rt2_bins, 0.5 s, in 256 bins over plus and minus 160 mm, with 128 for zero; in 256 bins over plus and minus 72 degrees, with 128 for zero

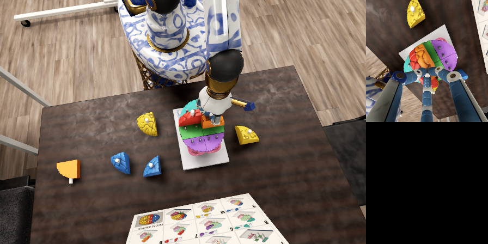R 416 -7 962, -2 -1 -100, 25 -97 0, 7, tips 0 -10 146, 10 6 146, -11 6 147. Base. Camera 635 -189 1566, -36 14 -92, 43 90 -3

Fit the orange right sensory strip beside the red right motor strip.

0 128 128 123 128 128 128 255 128 118 134 144 136 139 113 138 139 128 128 128
